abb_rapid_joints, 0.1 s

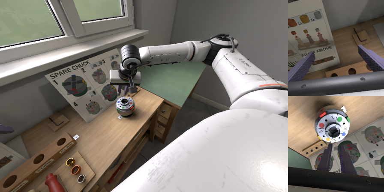R joints 95 46 -94 113 -110 75 -88, 527 -164 137, 43 7 -90, 33 92 23, 22. L joints 66 67 -53 125 -120 91 60, 506 321 193, 57 10 -82, 17 -98 0, 128. Torso joints 314. Base. Camera 137 -45 505, 58 -40 -71, -56 -83 0
T_ROB_R: MoveAbsJ [94.8,46.0,-93.5,113.0,-109.5,75.2,-87.7], vmax, fine, tool0;
T_ROB_R: g_MoveTo 21.7;
T_ROB_L: MoveAbsJ [66.4,66.7,-53.1,124.8,-120.5,90.9,60.0], vmax, fine, tool0;
T_ROB_L: g_MoveTo 128.0;
Set_torso [313.5];
Set_base [0.0,0.0,0.0];

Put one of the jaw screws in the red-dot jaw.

T_ROB_R: MoveAbsJ [92.3,48.9,-92.2,115.0,-116.8,73.2,-66.3], vmax, fine, tool0;
T_ROB_L: MoveAbsJ [66.1,66.8,-53.3,124.9,-120.8,90.6,60.2], vmax, fine, tool0;
Set_torso [316.0];
Set_base [-0.1,0.0,0.0];
